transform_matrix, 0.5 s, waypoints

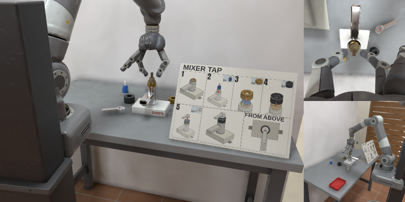R 558 -230 192, 0 0 -100, 12 99 0, 37, tips 0 -33 175, 30 125 157, 0 27 178, -30 125 157. Camera -601 -402 528, 92 13 -38, 15 -99 1
matrix: -0.992 0.123 -0.001 0.558 0.123 0.992 0.000 -0.230 0.001 0.000 -1.000 0.192; gripper: 0.037; thumb: 0.000 -0.033 0.175; index: 0.030 0.125 0.157; middle: 0.000 0.027 0.178; ring: -0.030 0.125 0.157

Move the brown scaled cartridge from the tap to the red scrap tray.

matrix: -0.993 0.114 -0.003 0.558 0.114 0.993 -0.001 -0.230 0.003 -0.002 -1.000 0.192; gripper: 0.023; thumb: 0.000 -0.026 0.175; index: 0.030 0.125 0.156; middle: 0.000 0.020 0.178
